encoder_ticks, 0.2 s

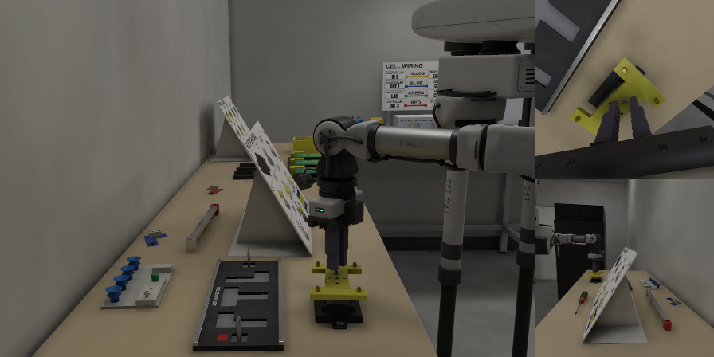R joints -75 96 84 134 82 91 3, 579 46 84, 0 1 -100, -89 -45 -1, 17. Torso joints 633. Base. Camera 1064 829 436, -40 -89 -21, -91 42 -2
1194,3135,3006,3577,2986,3080,2087,17,633,0,0,2048

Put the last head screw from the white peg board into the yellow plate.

1193,3157,3012,3574,2971,3062,1801,17,632,0,0,2048
